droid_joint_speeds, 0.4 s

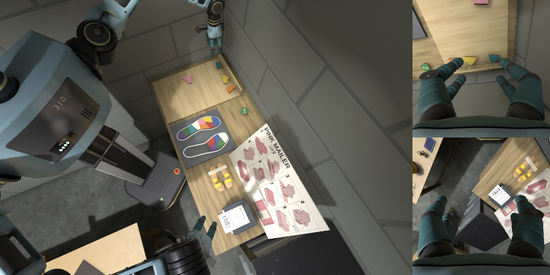R joints 77 23 -70 74 -106 100 138, 552 -112 358, 0 0 -100, 0 100 0, 112, tips 19 -66 131, 19 66 131, -19 66 131, -19 -66 131. L joints 58 104 -100 68 118 -58 -96, 204 699 218, -1 -5 -100, -64 77 -3, 60, tips 19 38 131, 19 -38 131, -19 -38 131, -19 38 131. Torso joints 915. Base. Camera 561 -11 975, -20 30 -93, 89 45 -5

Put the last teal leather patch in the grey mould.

[0.00, 0.01, 0.00, 0.01, 0.00, 0.00, 0.00, 0.00, 0.000, 0.000, 0.000, 0.000, 0.000, 0.000, 0.000, 0.000, 0.000, 0.000, 0.000, 0.000, -0.03, -0.35, -0.04, -0.88, 0.29, -0.38, 0.08, 0.46, 0.000, 0.000, 0.000, 0.000, 0.000, 0.000, 0.000, 0.000, 0.000, 0.000, 0.000, 0.000, 0.000, 0.000, 0.000, 0.000]
